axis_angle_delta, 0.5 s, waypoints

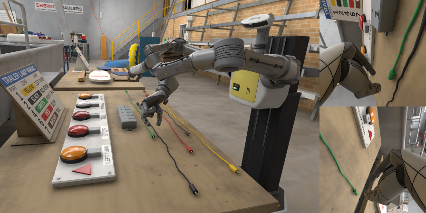R 659 -462 111, -1 -72 -70, 100 -1 0, 12, tips 15 31 134, 17 70 135, 7 47 81, -11 43 72. L 690 205 58, 1 81 -59, -100 1 -1, 11, tips 15 -31 134, 17 -70 135, 7 -47 80, -11 -43 71. Base. Camera 909 984 370, -29 -91 -29, -96 28 5

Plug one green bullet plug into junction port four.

right position: 2.4 -11.2 -5.5; rotation: -1.00 -0.05 -0.01 7.9; gripper: 1.1; thumb: 0.0 0.1 -0.1; index: 0.0 0.0 0.0; middle: 0.0 0.0 -0.1; ring: 0.0 0.0 0.0
left position: 0.0 0.0 0.0; gripper: 1.2; index: 0.0 -0.1 0.0; middle: 0.0 -0.1 -0.1; ring: 0.0 -0.1 0.0
